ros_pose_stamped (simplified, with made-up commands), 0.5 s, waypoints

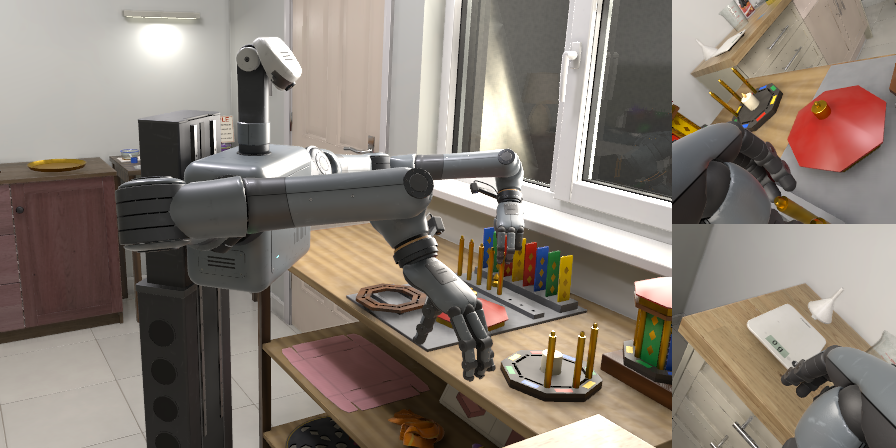R 500 -328 227, 0 0 -100, 85 -53 0, 96, tips 17 -13 122, 29 106 123, 6 107 125, -18 107 121. L 524 475 125, 1 -1 -100, -21 98 -1, 27, tips 17 -25 124, 25 -68 125, 6 -69 124, -13 -40 67. Base. Camera 601 -1248 665, -28 92 -27, 96 29 2
right_pose: {position: {x: 0.4998, y: -0.3282, z: 0.2265}, orientation: {x: -0.874, y: -0.487, z: -0.002, w: 0.001}}
right_gripper: {position: 0.0960}
right_thumb: {thumb_x: 0.0169, thumb_y: -0.0127, thumb_z: 0.1219}
right_index: {index_x: 0.0291, index_y: 0.1060, index_z: 0.1235}
right_middle: {middle_x: 0.0056, middle_y: 0.1070, middle_z: 0.1246}
right_ring: {ring_x: -0.0180, ring_y: 0.1068, ring_z: 0.1211}
left_pose: {position: {x: 0.5242, y: 0.4752, z: 0.1251}, orientation: {x: -0.108, y: 0.994, z: -0.004, w: 0.002}}
left_gripper: {position: 0.0271}
left_thumb: {thumb_x: 0.0168, thumb_y: -0.0251, thumb_z: 0.1239}
left_index: {index_x: 0.0255, index_y: -0.0685, index_z: 0.1246}
left_middle: {middle_x: 0.0056, middle_y: -0.0689, middle_z: 0.1242}
left_ring: {ring_x: -0.0131, ring_y: -0.0401, ring_z: 0.0666}
base: {forward: 0.0000, left: 0.0000, turn_left: 0.000}

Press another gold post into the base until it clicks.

right_pose: {position: {x: 0.4996, y: -0.3286, z: 0.2265}, orientation: {x: -0.874, y: -0.487, z: -0.002, w: 0.001}}
left_pose: {position: {x: 0.5246, y: 0.4746, z: 0.1204}, orientation: {x: -0.108, y: 0.994, z: -0.003, w: 0.003}}
left_gripper: {position: 0.0088}
left_thumb: {thumb_x: 0.0168, thumb_y: -0.0353, thumb_z: 0.1239}
left_index: {index_x: 0.0250, index_y: -0.0586, index_z: 0.1247}
left_middle: {middle_x: 0.0056, middle_y: -0.0610, middle_z: 0.1242}
left_ring: {ring_x: -0.0131, ring_y: -0.0401, ring_z: 0.0667}
